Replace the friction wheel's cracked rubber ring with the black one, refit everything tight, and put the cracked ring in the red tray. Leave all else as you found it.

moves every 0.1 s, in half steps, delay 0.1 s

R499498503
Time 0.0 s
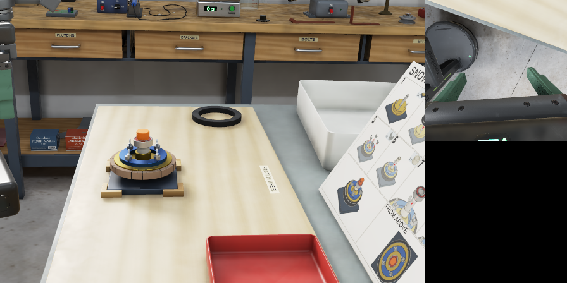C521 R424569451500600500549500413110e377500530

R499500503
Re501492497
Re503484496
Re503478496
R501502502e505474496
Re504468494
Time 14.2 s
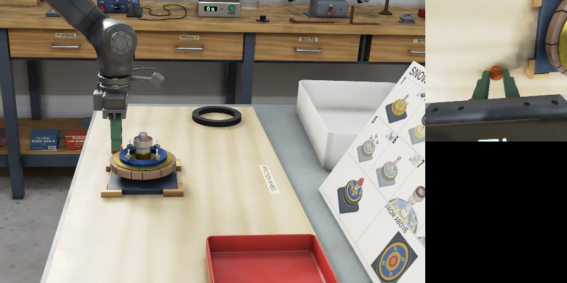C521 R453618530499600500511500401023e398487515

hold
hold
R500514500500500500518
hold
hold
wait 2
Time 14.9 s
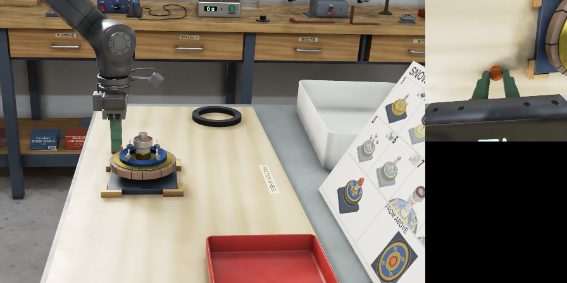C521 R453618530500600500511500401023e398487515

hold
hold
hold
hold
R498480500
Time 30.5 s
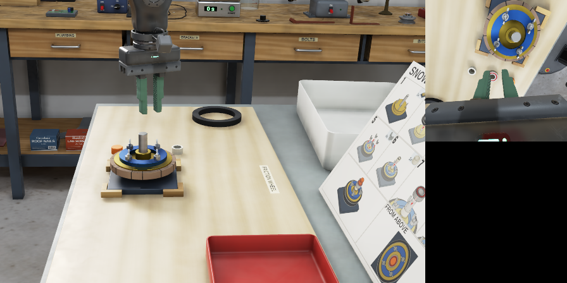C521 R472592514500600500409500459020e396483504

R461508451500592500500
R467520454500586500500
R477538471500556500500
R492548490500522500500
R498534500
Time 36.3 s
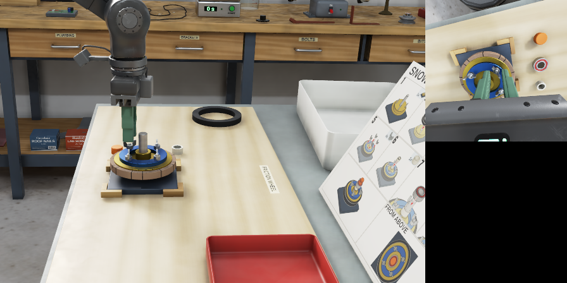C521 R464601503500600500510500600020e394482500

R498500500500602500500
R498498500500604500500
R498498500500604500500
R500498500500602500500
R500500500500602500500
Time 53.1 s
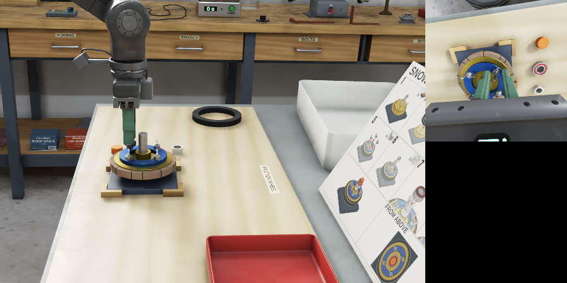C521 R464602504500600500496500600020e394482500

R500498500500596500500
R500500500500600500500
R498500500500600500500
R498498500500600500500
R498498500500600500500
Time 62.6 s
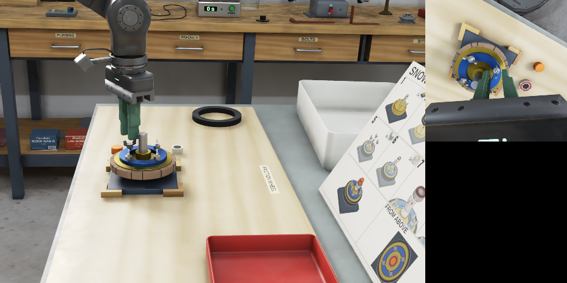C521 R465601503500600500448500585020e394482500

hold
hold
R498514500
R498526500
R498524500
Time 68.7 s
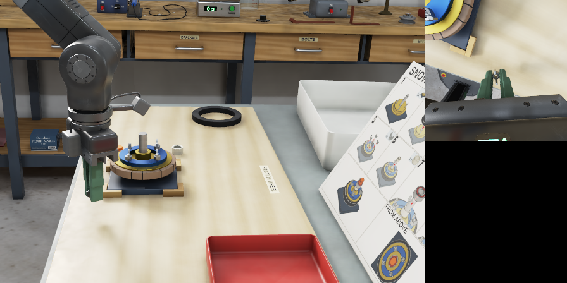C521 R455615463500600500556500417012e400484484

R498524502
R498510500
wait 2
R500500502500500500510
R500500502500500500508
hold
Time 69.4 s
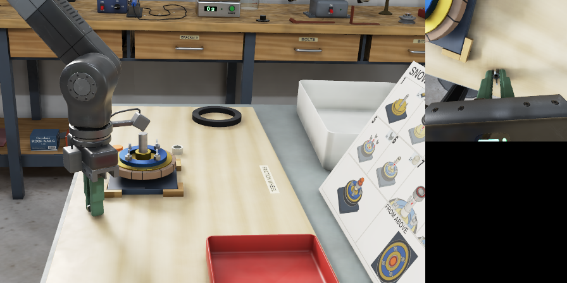C521 R455620463500600500556500417012e405487484

R498500500
hold
hold
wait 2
R498488502
R498478502
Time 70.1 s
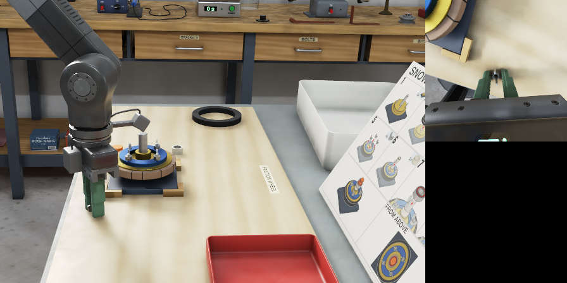C521 R455621463500600500556500417020e405487484

R498474500
R498472500
R500452500
R500430502500502500500
R500414508500518500500
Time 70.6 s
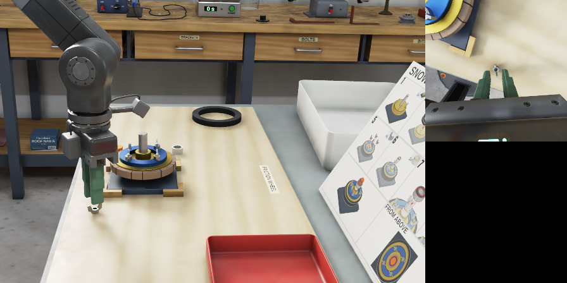C521 R455612463500600500556500417020e399483484

R503408517500540500500
R509428526500566500500
R513456533500588500500
R515480538502598500500
R514490540502598500500
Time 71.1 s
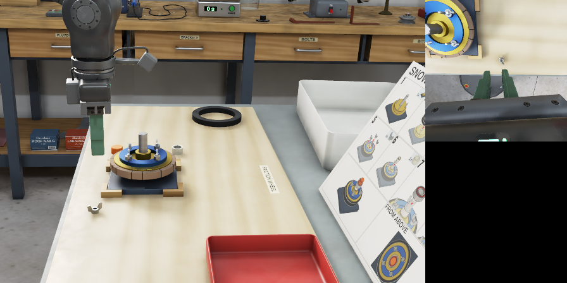C521 R457594467500600500521500402020e386478487

R514496540500598500500
R515500538500600500500
R513500537500600500500
R513500537502600500500
R515498538502600498500
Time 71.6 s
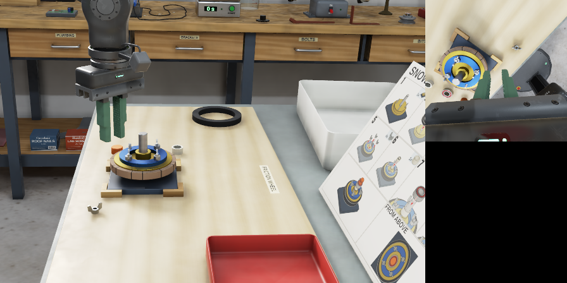C521 R461592479500600500427500432020e387479490

R515500538500600500500
R513508537500598500500
R513518535500590498500
R507538524500560498500
R500550508500526500500
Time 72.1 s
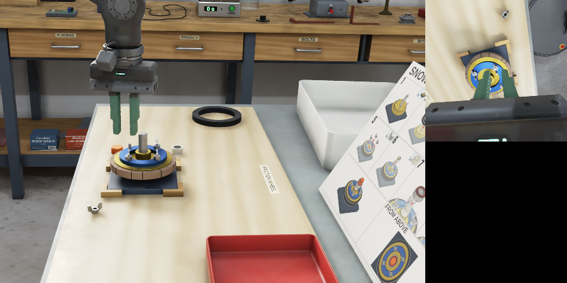C521 R466594489500600500401500516020e391480494

R500534502
R498512500
hold
hold
R498514500
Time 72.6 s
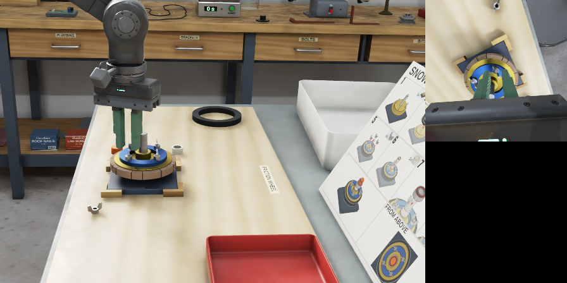C521 R466601490500600500404500527020e396482495

R498530500500502500500
R500528500
R500516500
hold
hold
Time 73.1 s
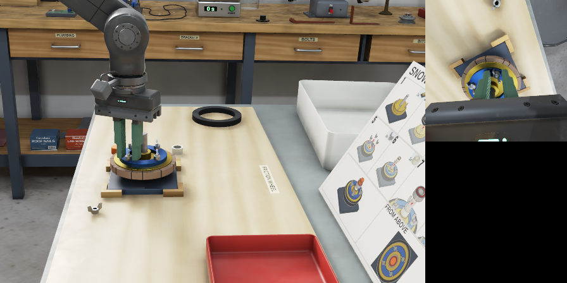C521 R466606490500600500404500528020e399484496

R498500500500500500480
hold
hold
hold
R498498500
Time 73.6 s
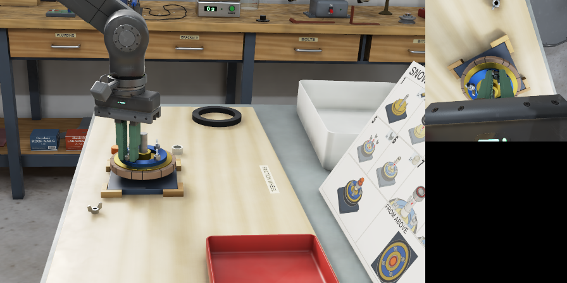C521 R466607490500600500404500528011e399484496

hold
R498498500500492498500
R498498500500454498500
R498498500500412500500
R498498500500392500500
R498498500500390500500
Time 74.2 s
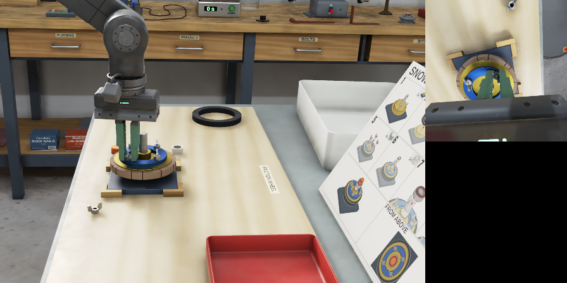C521 R466607490500600500400500495011e399484496

R498498500500390500500
R498498500500390500500
R498498500500390500500
R498498500500390500500
R498498500500390500500
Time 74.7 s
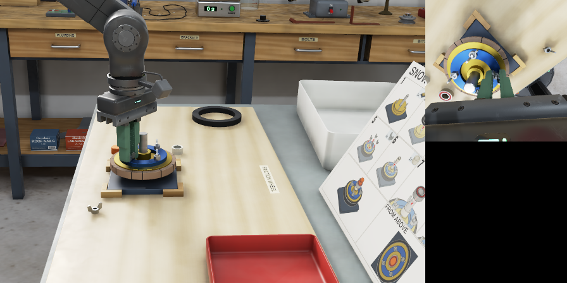C521 R466607490500600500454500411011e399484496

R498498500500390500500
R498498500500390500500
R498498500500390500500
R498498500500390500500
R498498500500390500500
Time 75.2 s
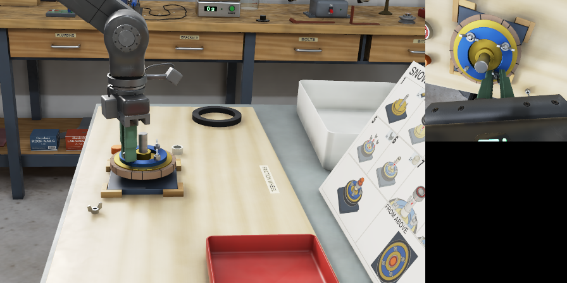C521 R466607490500600500554500416011e399484496

R498498500500390500500
R498498500500390500500
R498496500500390500500
R498496500500390500500
R498496500500390500500
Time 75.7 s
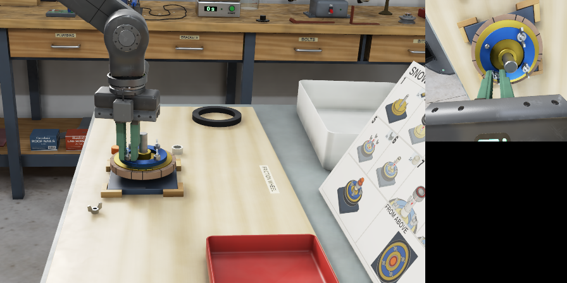C521 R466607490500600500600500493011e399484496

R498496500500390500500
R498496500500392500500
R498496500500390500500
R498496500500390500500
R498496500500398498510
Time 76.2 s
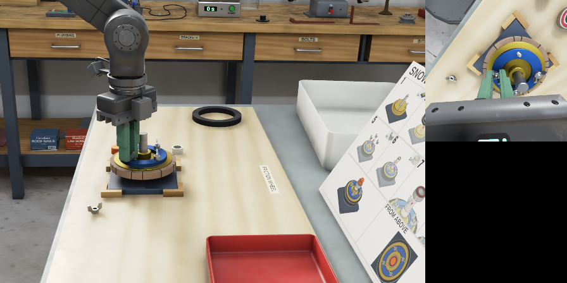C521 R466607490500600500548500588011e399484496

R498496500500436498509
hold
R498496500500496500500
hold
hold
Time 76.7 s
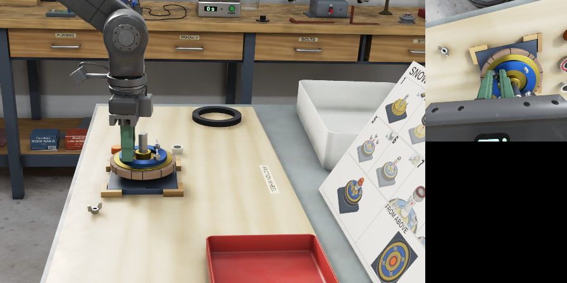C521 R466607490500600500501500600011e399484496

hold
R498500500
R498498500500502500500
R498480500500508500500
R498464500500522500500
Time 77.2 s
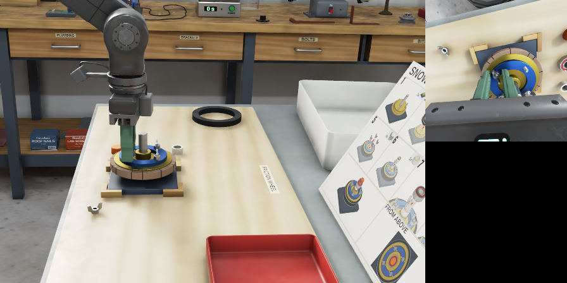C521 R466606490500600500501500600020e399484496

R498472500500554500500
R498490500500586500500
R500498500500600500500
R498498500500602500500
R498500500500602500500
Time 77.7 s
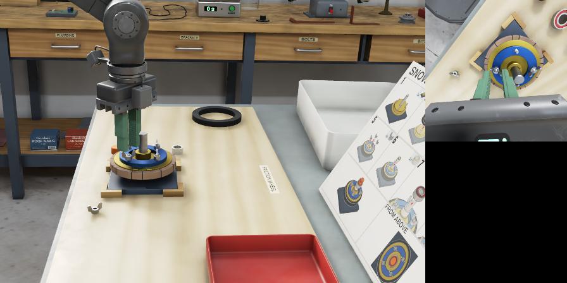C521 R466601490500600500556500583020e396482495

R498500500500604500500
R498500500500604500500
R498498500500604500500
R498498500500602500500
R498498500500602500500
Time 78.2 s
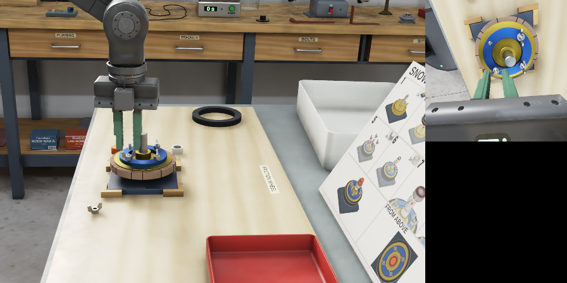C521 R466601490500600500600500490020e396482495

R498500500500604500500
R498500500500604500500
R498498500500602500500
R498498500500602500500
R498498502500604500500
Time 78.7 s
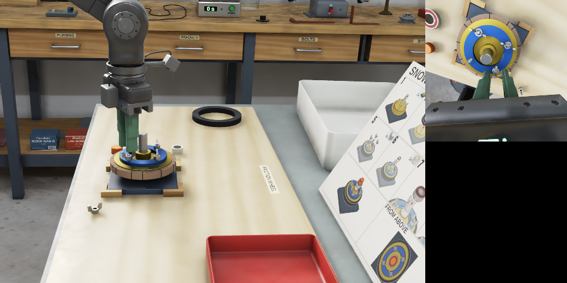C521 R466601490500600500548500412020e396482495

R498500502500604500500
R498500500500604500500
R500498500500602500500
R500498500500602500500
R498498500500604500500
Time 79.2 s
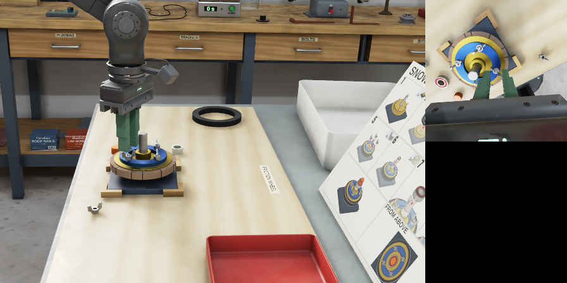C521 R466601490500600500463500407020e396482495

R498500500500604500500
R498500500500602500500
R498498500500602500500
R498498500500604498500
R498498500500604498500
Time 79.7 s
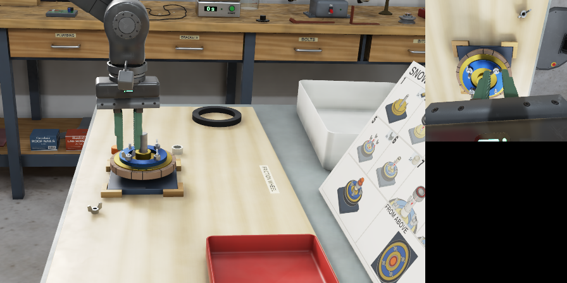C521 R466601490500600500402500479020e396482495

R498498500500604500500
R498498500500604500500
R498500500500602500500
R498500500500602500500
R498500500500596500500
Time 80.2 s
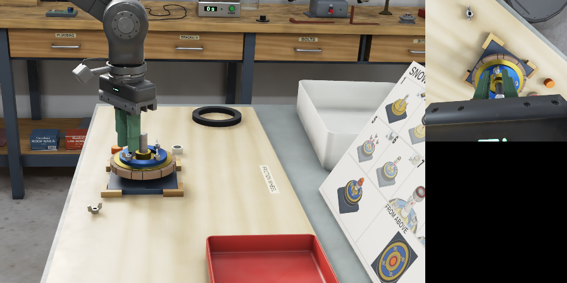C521 R466601490500600500428500569020e396482495

R498498500500560500500
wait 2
R498500500500500500500
hold
R498502500
R498514502
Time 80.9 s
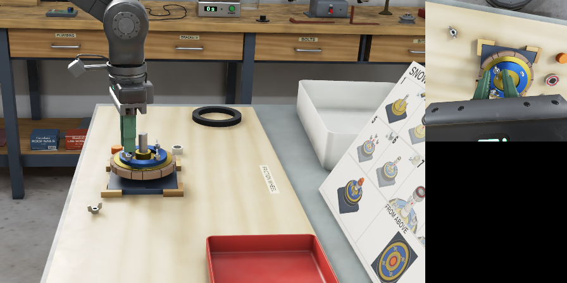C521 R466601490500600500467500594020e396482495

R498526502
R500524500
R500514500
hold
hold
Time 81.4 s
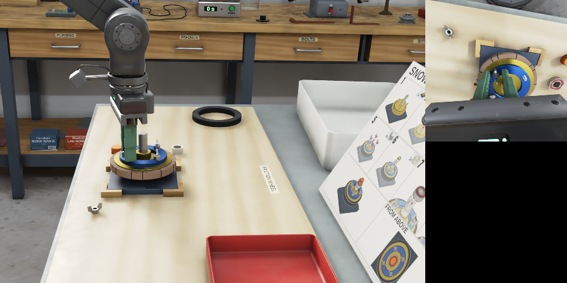C521 R466606490500600500466500594020e399484496

R498500500500500498480
hold
hold
R498498500
R498498500500494500500
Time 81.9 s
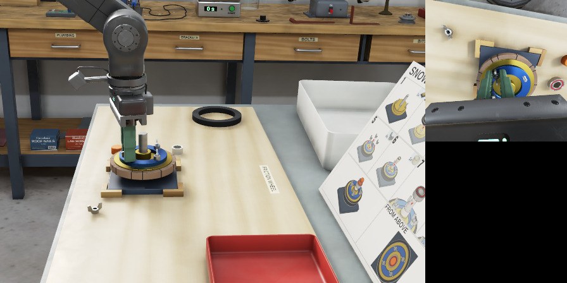C521 R466607490500600500466500594012e399484496

R498498500500456500500
R498498500500416500500
R498498500500400500500
R498498500500396500500
R498498500500396500500
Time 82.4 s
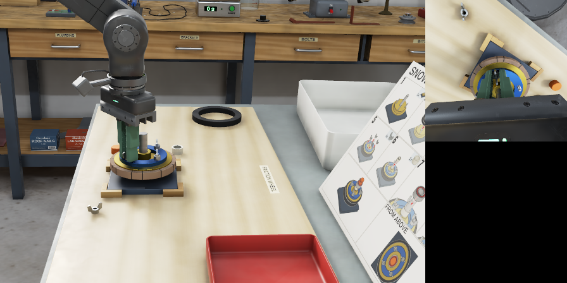C521 R466607490500600500424500565012e399484496

R498498500500396500500
R498498500500394500500
R498498500500394500500
R498498500500396500500
R498498500500396500500
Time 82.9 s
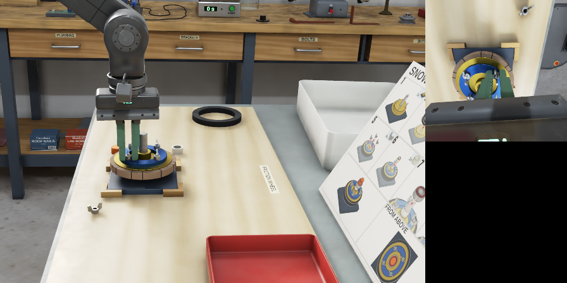C521 R466607490500600500404500472012e399484496

R498498500500396500500
R498498500500396500500
R498498500500396500500
R498498500500394500500
R498498500500394500500
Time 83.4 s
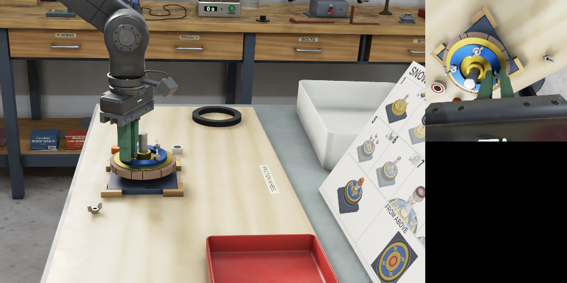C521 R466607490500600500470500405012e399484496

R498498500500396500500
R498498500500396500500
R498498500500396500500
R498498500500396500500
R498496500500396500500
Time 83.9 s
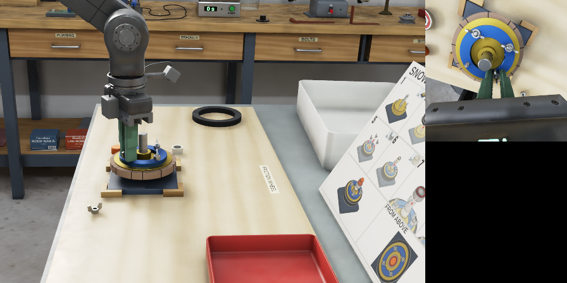C521 R466606490500600500563500423012e399484496

R498496500500396500500
R498496500500394500500
R498496500500394500500
R498496500500396500500
R498496500500396500500
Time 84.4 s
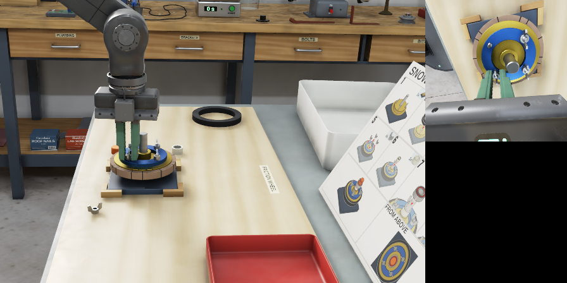C521 R466606490500600500599500511012e399484496

R498496500500396500500
R498496500500396500500
R498496500500396500500
R498496500500394500500
R498496500500402500510
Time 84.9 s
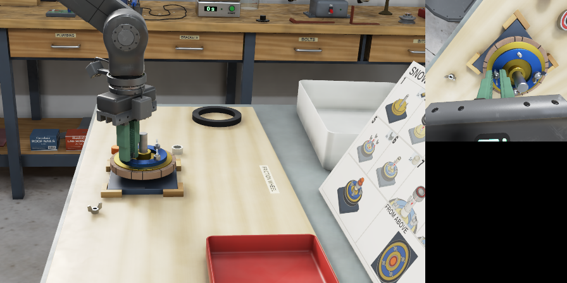C521 R466606490500600500546500589012e399484496

R498496500500440500508
R498496500500478500500
hold
R498496500500502500500
R498480500500510500500
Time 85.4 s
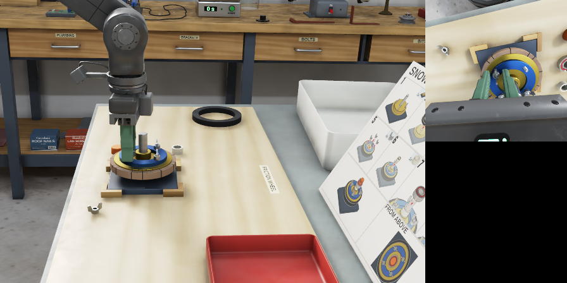C521 R466606490500600500500500600022e399484496

R498466500500522500500
R496472499500554500500
R498490500500586500500
R500498502500600500500
R498500502500602500500
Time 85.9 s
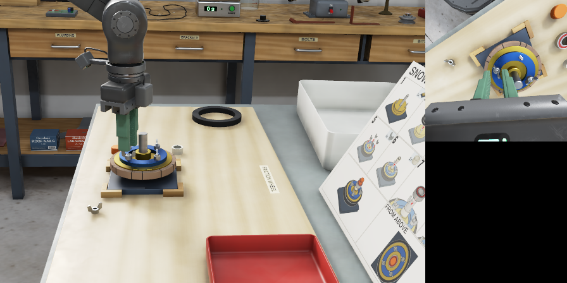C521 R466601490500600500539500592020e395482495

R498500500500602500500
R498498500500604500500
R498498500500604500500
R498498500500602500500
R498500500500602500500
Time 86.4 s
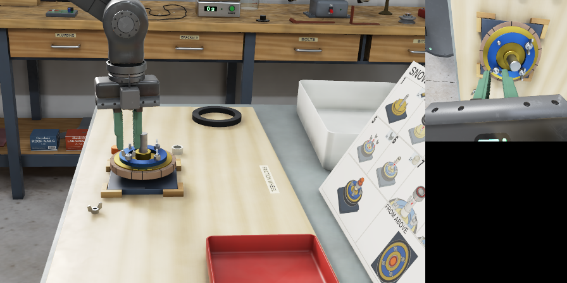C521 R466601490500600500598500519020e395482495

R498500500500604500500
R498500500500604500500
R498498500500604500500
R498498500500602500500
R498498500500602500500
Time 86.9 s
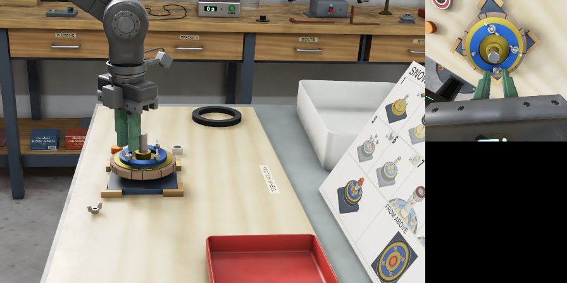C521 R466601490500600500571500429020e396482495

R498500500500604500500
R498500500500604500500
R498498500500602500500
R500498500500602500500
R498498500500604498500
